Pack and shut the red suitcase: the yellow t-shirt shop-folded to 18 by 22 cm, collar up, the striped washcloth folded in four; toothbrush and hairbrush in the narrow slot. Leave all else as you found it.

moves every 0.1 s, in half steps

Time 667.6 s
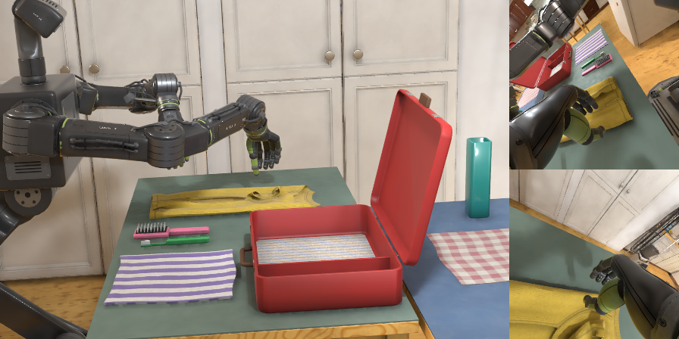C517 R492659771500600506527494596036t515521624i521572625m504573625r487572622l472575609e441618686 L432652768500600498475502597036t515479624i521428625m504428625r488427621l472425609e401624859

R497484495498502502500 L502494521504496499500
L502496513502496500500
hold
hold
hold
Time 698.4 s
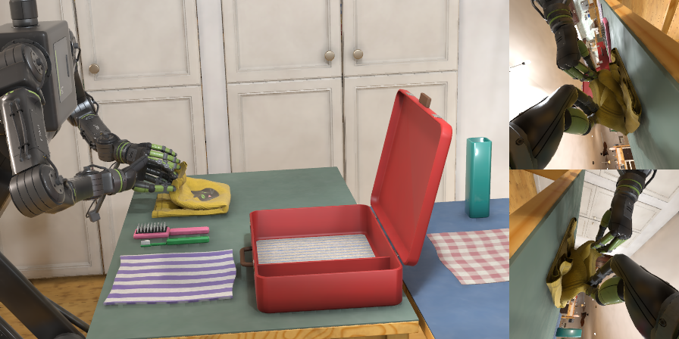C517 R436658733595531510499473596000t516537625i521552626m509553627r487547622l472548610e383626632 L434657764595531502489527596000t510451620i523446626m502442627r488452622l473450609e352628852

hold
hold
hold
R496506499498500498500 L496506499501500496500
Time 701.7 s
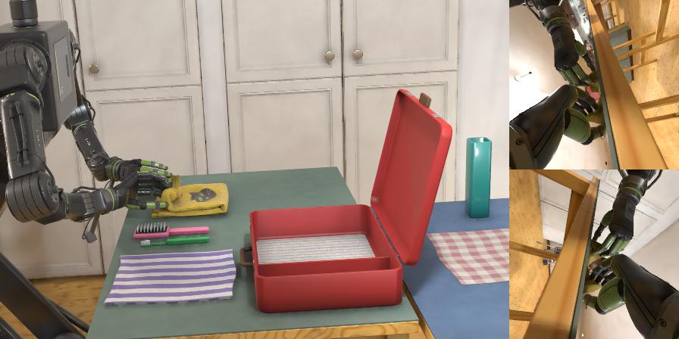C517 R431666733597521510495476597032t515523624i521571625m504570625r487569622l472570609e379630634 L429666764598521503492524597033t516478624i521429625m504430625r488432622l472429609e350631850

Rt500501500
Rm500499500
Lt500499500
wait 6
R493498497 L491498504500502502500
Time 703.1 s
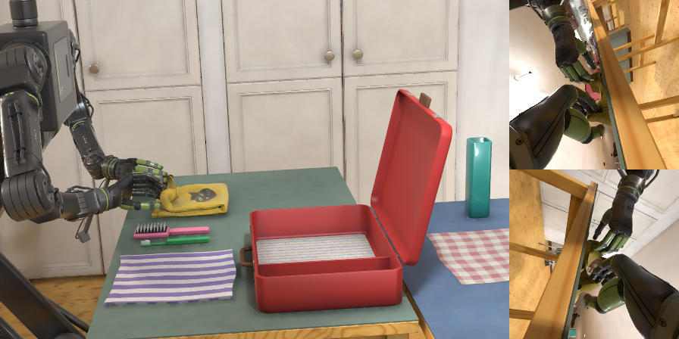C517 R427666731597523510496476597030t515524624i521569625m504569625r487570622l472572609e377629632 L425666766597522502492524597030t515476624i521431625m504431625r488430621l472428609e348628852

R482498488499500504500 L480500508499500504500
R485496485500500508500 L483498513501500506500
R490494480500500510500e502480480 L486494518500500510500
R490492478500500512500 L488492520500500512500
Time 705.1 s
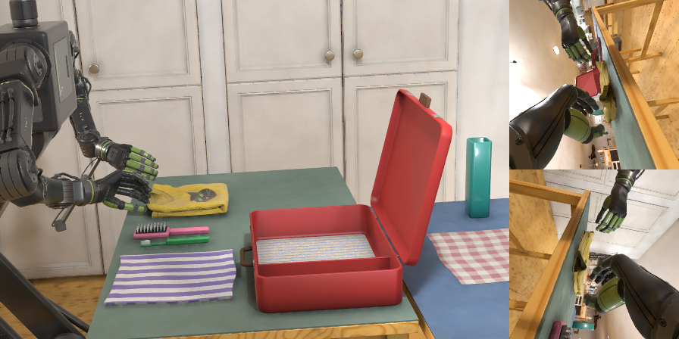C517 R420663717590543509501478597030t515524624i521569625m504569625r487570622l472572609e374613619 L416663778590543502488523597030t515476624i521431625m504431625r488430621l472428609e346611865

R499492473500500508500 L495492524498500508500
R499494484 L497494514
hold
hold
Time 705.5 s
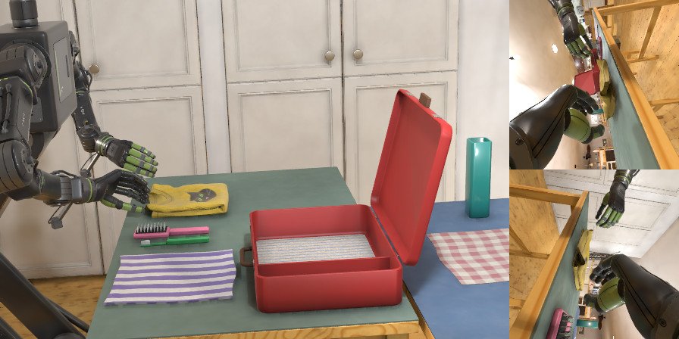C517 R419662713588547509502477597030t515524624i521569625m504569625r487570622l472572609e374609617 L415662782589547501487523596030t515476624i521431625m504431625r488430621l472428609e346606867

hold
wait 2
R505488495502502511500t500495500i500505500m500505500r500505500l500505500 L505488507496498509500t500505500i500495500m500495500r500495500l500495500
R510476490504504519500 L510476512492496519500
R514472489506504522500 L512472512492496523500
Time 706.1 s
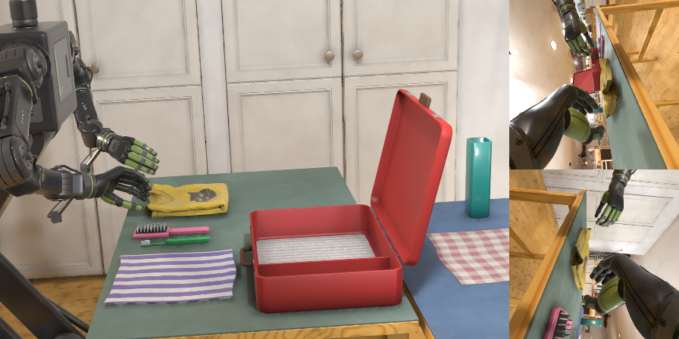C517 R420660712585553509505476597037t515521624i521573625m504573625r487574622l472576609e374606615 L416660784585552501484524596037t515479624i521427626m504427625r488426621l472424609e348603869

R512472490508504522500m500502500 L510474510492496523500
R512472490508504524500 L512472510492496521500
R514472490506504523500 L512472510492494521500
R523478498508506522500 L522478504490492520500
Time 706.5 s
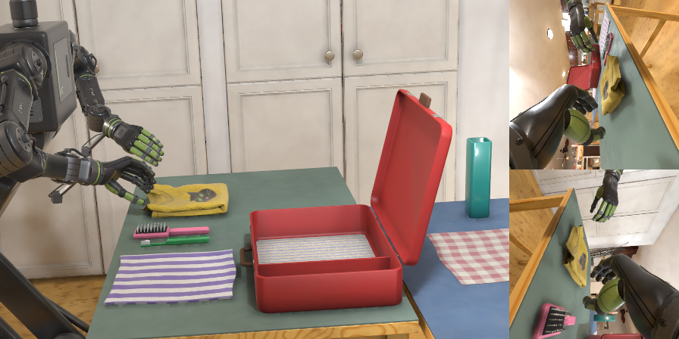C517 R422656710576564509511473596040t515519624i521574625m504574625r487575622l472577609e375598612 L418655786577564500477527594040t515481624i521426626m504426625r488425621l472423609e351595872

R529484506510510522500 L531484498486490522500
R535486511512510523500 L536486493486490522500
R534488513512510525500 L536486493486490522500
R535488511512512525500 L536488493485488524500
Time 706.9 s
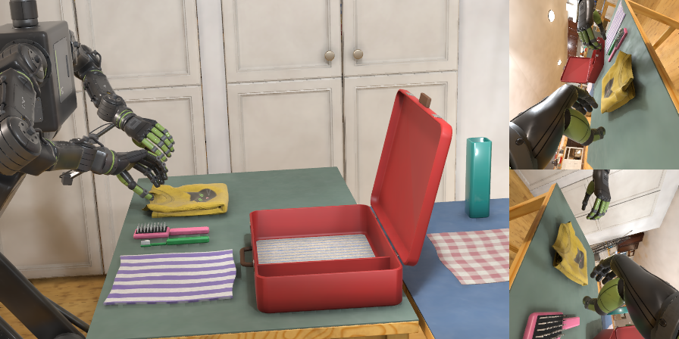C517 R428653711564576510523469592040t515519624i521574625m504574625r487575622l472577609e380598613 L424652785565576499466531589040t515481624i521426626m504426625r488425621l472423609e356595872

R533488510512512525500 L536488495485488524500
R533488510510510522500 L534488494486490522500
R535488511510510522500 L534488494486490522500
R535488509512510525500 L534488492485490524500
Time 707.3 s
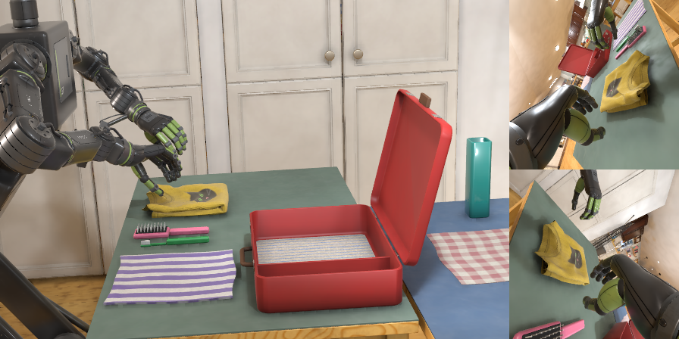C517 R435651714551585511536467587040t515519624i521574625m504574625r487575622l472577609e386598615 L431650784552585495453533582040t515481624i521426626m504426625r488425621l472423609e362597871

R535488511512510525500e535490511 L536488493486488522500
R538492513510514524500e542496516 L540492491488486522500
R544498516508516524500e545504521 L545496488490486522500
R548500517506516523500 L549500487492484523500
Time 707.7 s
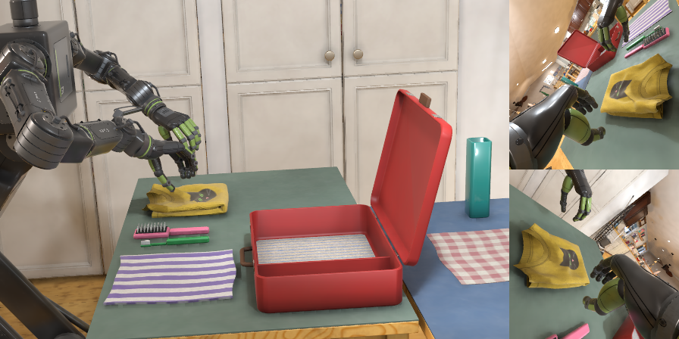C517 R444650717533593514552469580040t515519624i521574625m504574625r487575622l472577609e395597618 L440649781535593490439531573040t515481624i521426626m504426625r488425621l472423609e371600869

R546498517506516522500 L547500487492484523500
R545498519506516522500 L547500487490484520500
R545500519506516522500 L547498489490484520500
R546500517506514522500 L547498489492484521500
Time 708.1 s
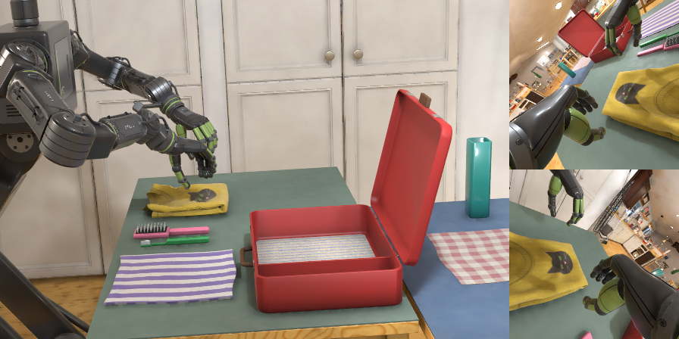C517 R454650721519597515566476571040t515519624i521574625m504574625r487575622l472577609e405598624 L451650779520597487426524563040t515481624i521426626m504426625r488425621l472423609e381604864

R546500517508516524500 L547498487492484521500
R546498517508516524500 L547498487490484520500
R542498516506514520500 L545498488490486520500
R525498509502508511500 L525498495495492513500
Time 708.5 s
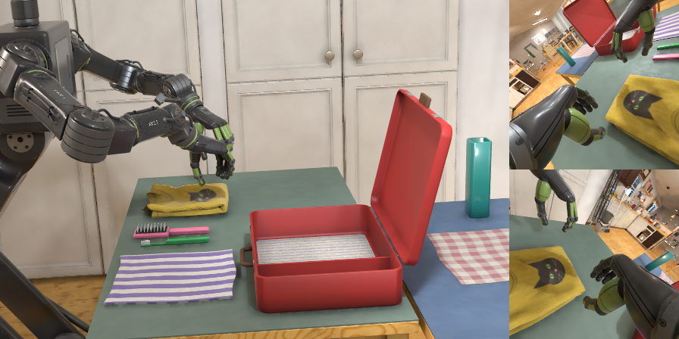C517 R464651725504598519577485562040t515519624i521574625m504574625r487575622l472577609e413598631 L461650776506598482416515552040t515481624i521426626m504426625r488425621l472423609e391607858

R506498503501504504500
hold
L496498499
hold
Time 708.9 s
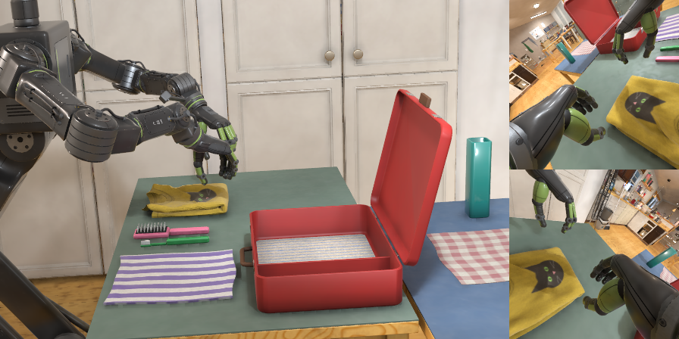C517 R465651725502598520578487561040t515519624i521574625m504574625r487575622l472577609e413599631 L462650776504598482415513551040t515481624i521426626m504426625r488425621l472423609e392607857

hold
R504508511499506506500t500503500r500498500l500498500e515500515 L504508489499494506500t500495500i500502500m500501500r500502500l500502500
R506516522498512512500t500510499i500496500m500498500 L511516476500488512500t501491499i500504500m500502500
R508520524497514514500t500504500i500499500m500499500 L513522472499486514500t500496500i500502500m500501500e533516468
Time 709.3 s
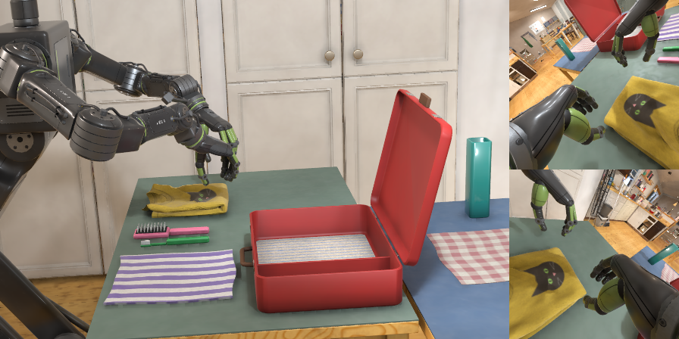C517 R466652727499598519580489558039t515521624i521574625m504574625r487574622l472576609e416599634 L462652774501598481413511549037t515479624i521426626m504426625r488426621l472424609e395609854

R508522524499514514500t501510498i500494499m500496499 L513520472499486514500t500502500m500501500
R506522523499514514500t500496500i500501500m500499500 L513520472499486514500
R506520523499512514500i500501500 L511520474499486514500
R503522517498508510500t499493501i500502501 L506522481500492508500
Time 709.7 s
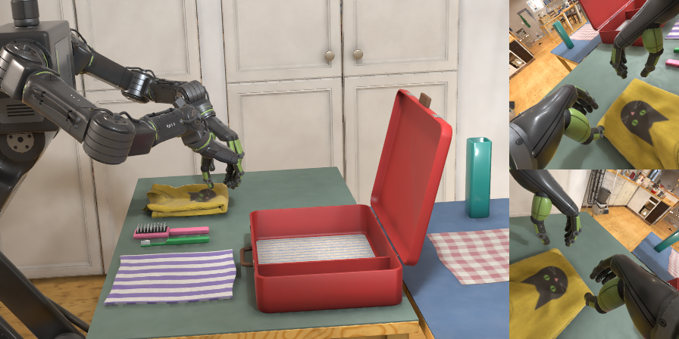C517 R467658733489598519587500549032t515525624i521572625m504572625r487573622l472575609e420603641 L466658767491598480407499538036t515478624i521428626m504427625r488427621l472425609e401613847

R498524510499502504500 L502524488501498504500
R495524507500500502500 L498524491
R497524507500500502500 L497522493500500502500
R497524507499500504500 L497524493500500502500
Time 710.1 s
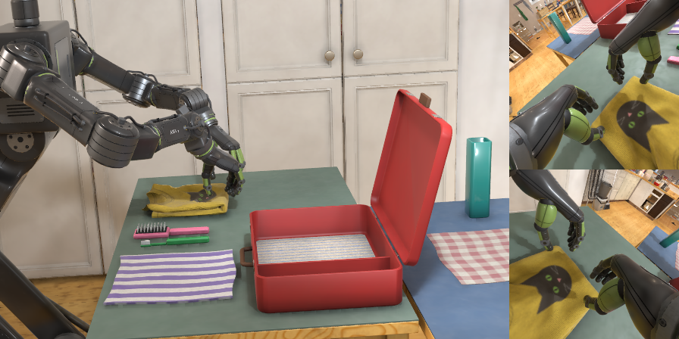C517 R467663735486597518588503548036t515521624i521572626m504572625r487573622l472575609e421606644 L466663765489597481407496537036t515479624i521428626m504428625r488427621l472425609e402615844

R499522506 L497524493500500502500
R497512504 L497514495
R498504502
L498498500500500500500
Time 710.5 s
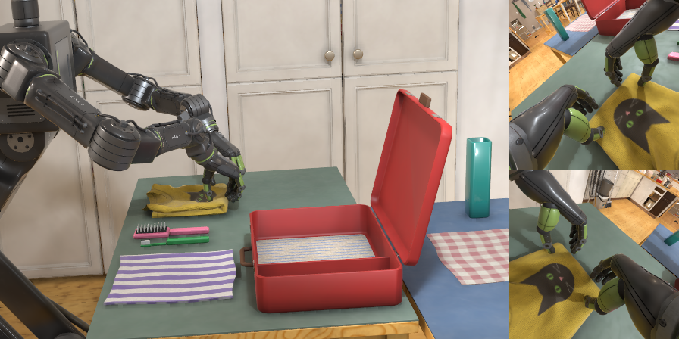C517 R467667736485597518588505548036t515521624i521572626m504572625r487573622l472575609e421607646 L466667764488597480407496537036t515479624i521428626m504428625r488427621l472425609e402617843

R498498500
hold
hold
L498496500
R496496499
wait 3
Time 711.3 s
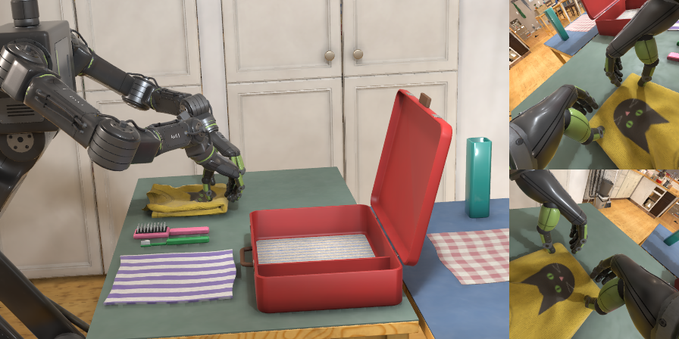C517 R467667736485597518588504548036t515521624i521572626m504572625r487573622l472575609e421607646 L466666764487597480407495537036t515479624i521428626m504428625r488427621l472425609e402617843

R498506500 L498504500
R498512500 L498512500
R498514502 L498516500
R498514502 L498516500
